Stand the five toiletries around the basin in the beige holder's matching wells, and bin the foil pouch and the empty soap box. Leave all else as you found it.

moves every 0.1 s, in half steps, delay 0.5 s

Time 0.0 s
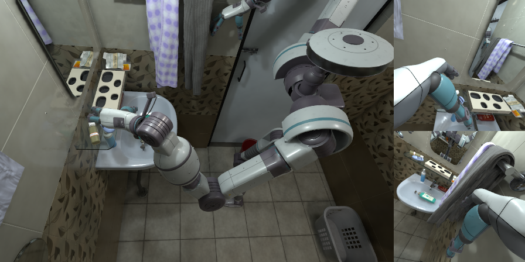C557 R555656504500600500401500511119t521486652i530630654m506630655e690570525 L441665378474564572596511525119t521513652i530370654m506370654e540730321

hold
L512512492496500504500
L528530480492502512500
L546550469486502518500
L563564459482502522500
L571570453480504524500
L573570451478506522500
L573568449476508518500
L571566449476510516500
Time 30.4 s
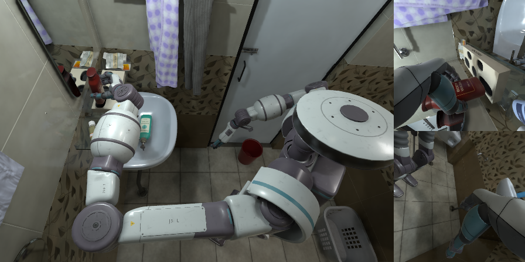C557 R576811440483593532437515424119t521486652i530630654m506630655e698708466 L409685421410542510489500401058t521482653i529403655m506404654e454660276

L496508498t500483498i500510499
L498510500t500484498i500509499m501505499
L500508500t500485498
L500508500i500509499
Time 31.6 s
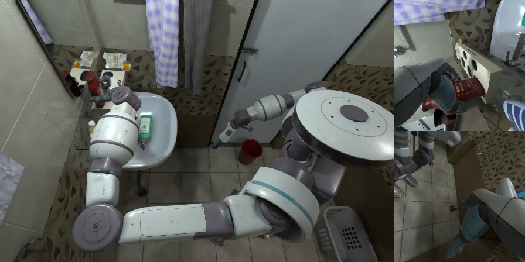C557 R576811440484593532437515424119t521486652i530630654m506630655e698708466 L408690420411545510489499401059t522483653i530403655m506404655e454662276

L500510500
L502510500
L502510500
L500510500
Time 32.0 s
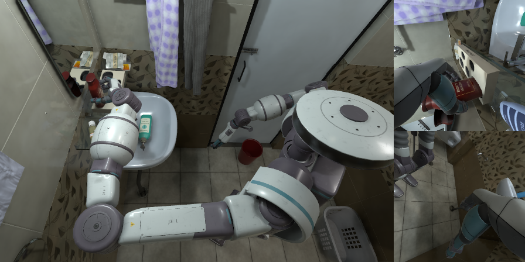C557 R576811440484593532437515424119t521486652i530630654m506630655e698708466 L407693420411545510489499401059t522483653i530403655m506404655e454663276

hold
hold
hold
L498500500500500500500
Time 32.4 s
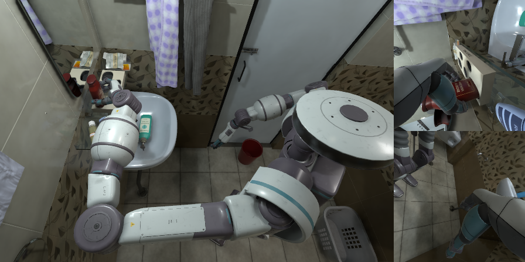C557 R576811440483593532437515424119t521486652i530630654m506630655e698708466 L408694420411545510489500401059t521483653i530403655m506404655e454664276

L498500500
hold
hold
L500500500
hold
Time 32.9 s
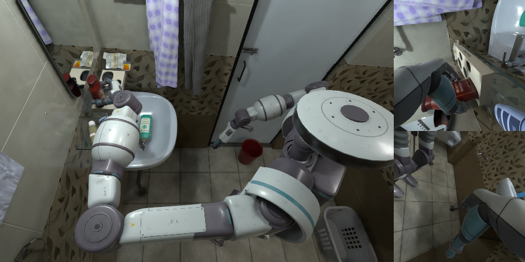C557 R576811440484593532437515424119t521486652i530630654m506630655e698708466 L408695420411545510489500401059t521483653i530403655m506404655e454665276

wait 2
Lt502487499i500507499m500504499
Lt501494500i500503500m500502500
Lt499500500i500500501m500500501
Lt500501500i500499500m500499500
hold
Lt500501500i500499499m500499499
Lt500501500i500498500m500498500
Lt500505500i500495500m500494500
Lt500507500i500492500m500490500
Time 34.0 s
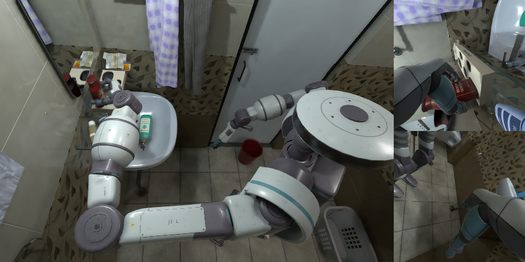C557 R576811440484593532437515424119t521486652i530630654m506630655e698708466 L408695420411545510489500401062t521485653i530402655m506404655e454664276

Lt500509500i500490500m500488500
hold
Lt501503500i500496500
hold
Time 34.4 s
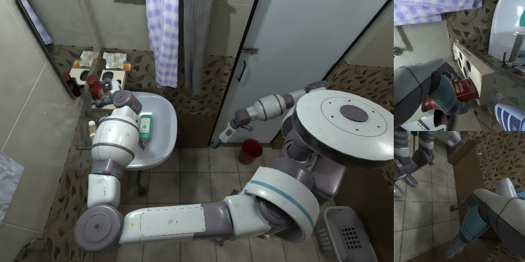C557 R576811440484593532437515424119t521486652i530630654m506630655e698708466 L408695420411545510489500401066t521487653i530399655m506401655e454664276

L500502500
L502506498
hold
L504500498
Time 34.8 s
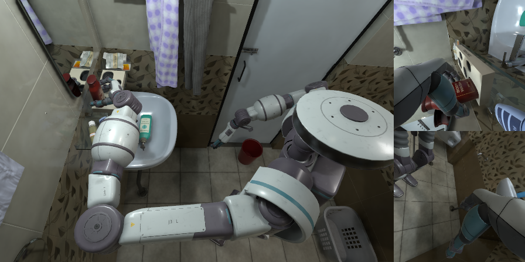C557 R576811440483593532437515424119t521486652i530630654m506630655e698708466 L408695420411545510489500401086t521495653i530389655m506389655e454664276

L514492498
L530486496
L548476495
L560468493
L562468493
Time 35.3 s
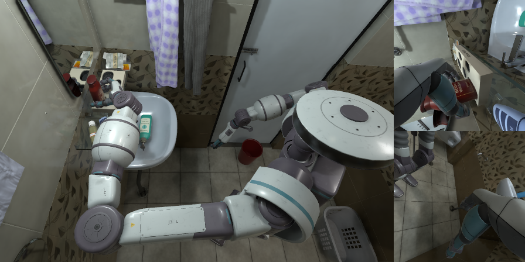C557 R576811440484593532437515424119t521486652i530630654m506630655e698708466 L408695420411545510489500401086t521495653i530389655m506389655e454665275

L552474493498500498500e500482500
L532484496e500484500
L512492498e500492502
hold
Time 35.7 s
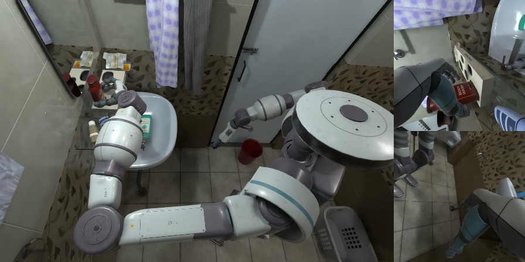C557 R576811440484593532437515424119t521486652i530630654m506630655e698708466 L416691419411545510489500401086t521495653i530389655m506389655e454663275

hold
hold
hold
L518520496t500498500i500502500m500502500
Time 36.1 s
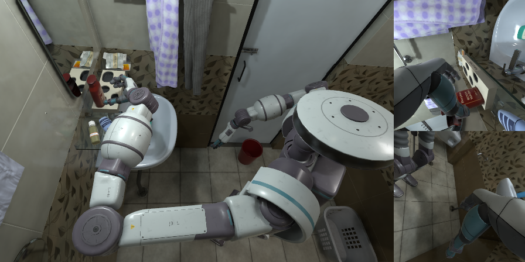C557 R576811440483593532437515424119t521486652i530630654m506630655e698708466 L425686418411545510488500401086t521495653i530389655m506389655e454661275

L536540490t500495500i500505500m500505500
L552558485500498502500i500505500
L562566481500496502500t500499500i500501500m500500499e500534502
L568574483500494500500t500496500i500503500m500501500e500536510
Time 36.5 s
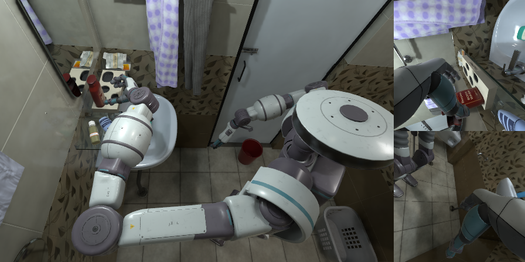C557 R576811440484593532437515424119t521486652i530630654m506630655e698708466 L425686418411545510489499401086t521495653i530389655m506389655e454661275

L568576489500492498500t500499500i500501500m500502500e502542520
L562570501502488496500t500499500i500502500m500501500e501544540
L548572511502482494500i501500500m500501500e501546556
L512576512502476490500i501500500e503548554
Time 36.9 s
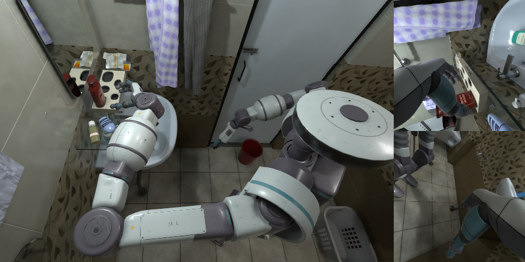C557 R576811440484593532437515424119t521486652i530630654m506630655e698708466 L434696415411545509489499401077t522491653i530394655m506393655e455667274

L476576508502474488500i500499500e505542538
L458582491500478488500t500499500i499500500e506538512
L452586479500482490500e506536492
L448582471500486492500e506532482
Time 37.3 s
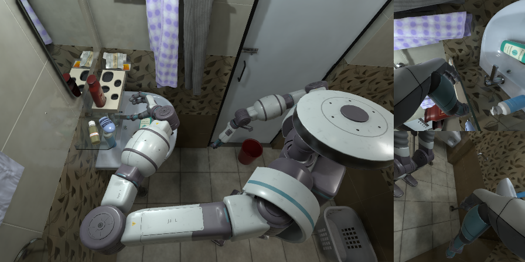C557 R576811440484593532437516424119t521486652i530630654m506630655e698708466 L448712414412547503497501400075t522490653i530395655m506394654e455677282

L448578471498490494500e508528478
L446568477498494496500e506520476
L444554483e504512478
L452542487
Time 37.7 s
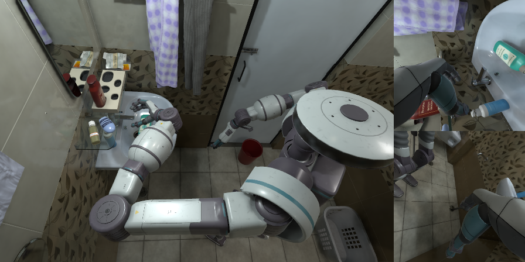C557 R576811440484593532437515424119t521486652i530630654m506630655e698708466 L443729413417554488515501401074t522490653i530395655m506395654e456685286

L464528490
L480512496
hold
hold
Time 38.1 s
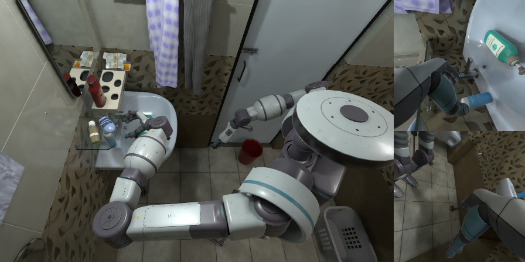C557 R576811440483593532437515424119t521486652i530630654m506630655e698708466 L431745407420557482522500402074t522489653i530395655m506395654e457690281

hold
L478514496
L456528493
L446538489
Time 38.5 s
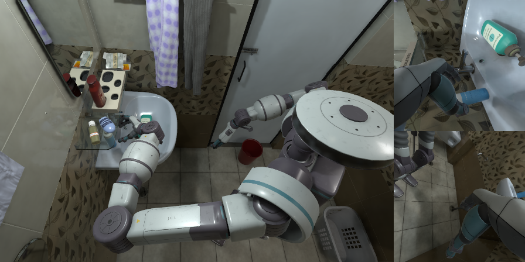C557 R576811440484593532437516424119t521486652i530630654m506630655e698708466 L425751405420557482522500402074t522489653i530395655m506395654e458691280

L448536489
L458530491e502502494
L470520494e500498498
L484510496
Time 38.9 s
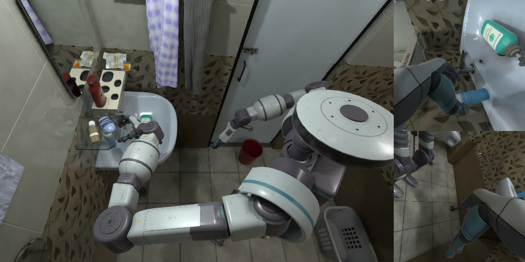C557 R576811440483593532437515424119t521486652i530630654m506630655e698708466 L422752405420557482522500402074t522489653i530395655m506395654e458692279

hold
hold
hold
Lt500499500i500502500m500502500
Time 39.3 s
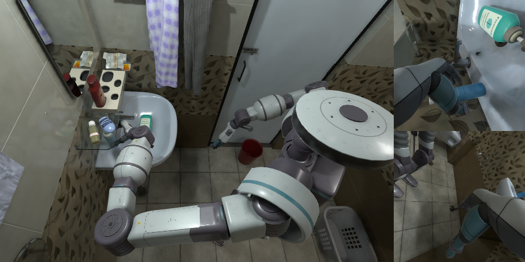C557 R575811440483593532437516424119t521486652i530630654m506630655e698708466 L412760403420557482522500402074t522489653i530395655m506395654e459693278

Lt500495500i500505500m500505500
Li500505500m500505500
Lt500496500i500505500m500505500
Lt500496500i500505500m500505500
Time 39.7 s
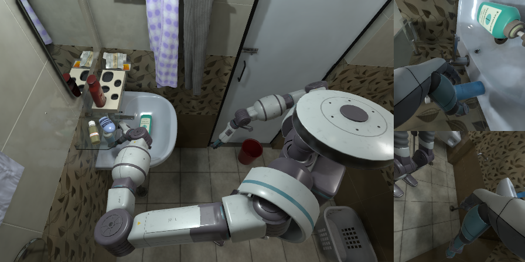C557 R576811440483593532437515424119t521486652i530630654m506630655e698708466 L411760403420557482521500402074t522489653i530395655m506395654e459693278

Lt500496500i500505500m500505500
Lt500496500i500505500m500505500
Lt500496500i500505500m500505500
Lt499496500i500505500m500505500
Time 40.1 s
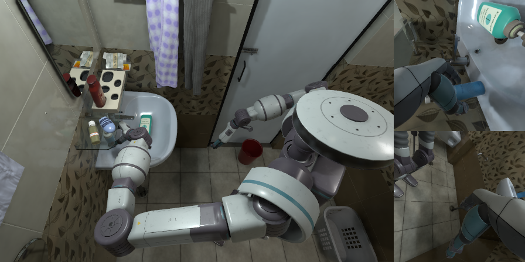C557 R576811440484593532437515424119t521486652i530630654m506630655e698708466 L411760403420557482521500402064t522485653i529400655m506400654e459693278

Lt499496500i500505500m500505500
Lt500496500i500505500m500505500
Lt500495500i500505500m500505500
Lt500495500i500505500m500505500
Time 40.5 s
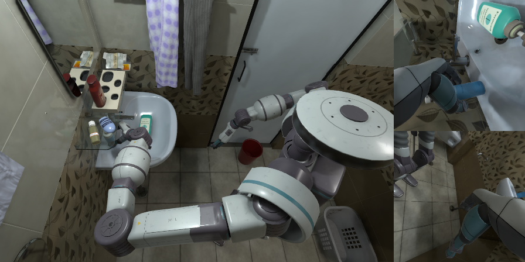C557 R576811440484593532437515424119t521486652i530630654m506630655e698708466 L411760403420557482521500402053t522480653i529407655m506406654e459693278

Lt500500499i500499500m500501500
Lt501491498i500505499m500502499
Lt502480496i500512497m500505498
Lt502473494i500517496m500509497
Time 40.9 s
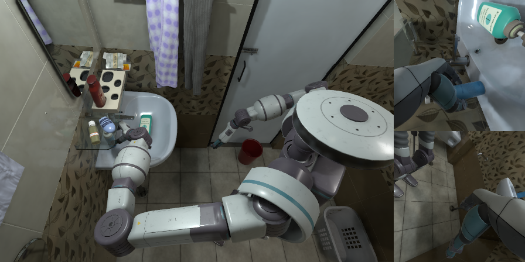C557 R576811440484593532437515424119t521486652i530630654m506630655e698708466 L411760403420557482521500402043t521476653i529412655m506412655e459693278

Lt502475494
Lt502475494i500518495m500510497
hold
hold
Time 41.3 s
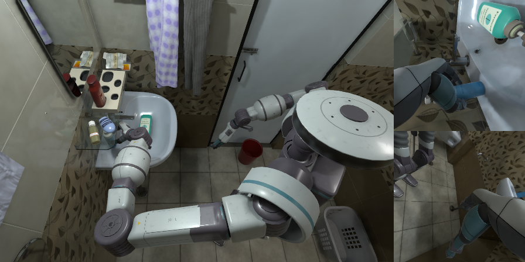C557 R576811440484593532437515424119t521486652i530630654m506630655e698708466 L411761403420557482521500402040t522474653i529414655m506413654e459693278

L514476502
L534456506
L564460517
L590480525500498500500e500506532
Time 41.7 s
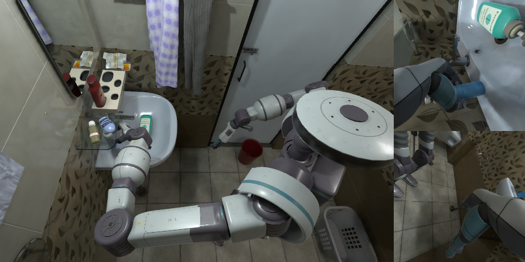C557 R576811440484593532437515424119t521486652i530630654m506630655e698708466 L411760403420557482521500402038t521473653i530414654m506414654e459693278

L602486535e499512548
L597476541498498502500e499510558
L591466545e499506566
L583450547498498500500e499496570
